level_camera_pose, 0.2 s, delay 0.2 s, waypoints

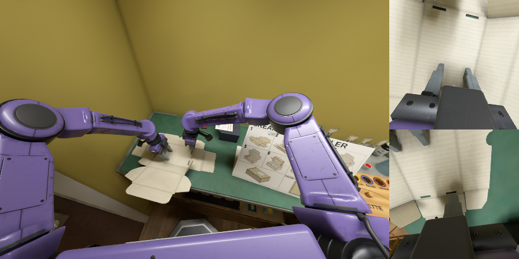R -14 607 387, 0 100 1, 21 -1 98, 0. L -148 639 358, 37 93 -8, -21 0 -98, 43. Base. Head -5 50. Camera 1517, 0 76 64, 100 0 0
R497652347500600501521499598000 L463660340537593492479500402043 B500500500 E500500

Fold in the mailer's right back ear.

R492654352500600500521500598000 L463662340536593492479499402044 E501500
